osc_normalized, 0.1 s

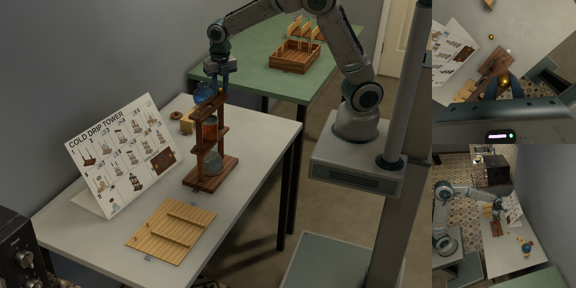R 539 95 324, 0 0 -100, -72 -69 0, 27. Base. Camera -68 1550 1167, 33 -76 -56, -92 -39 -1

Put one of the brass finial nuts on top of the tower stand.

[0.000, 0.000, 0.000, 0.000, 0.000, -0.167, 0.60, 0.000, 0.000, 0.000]
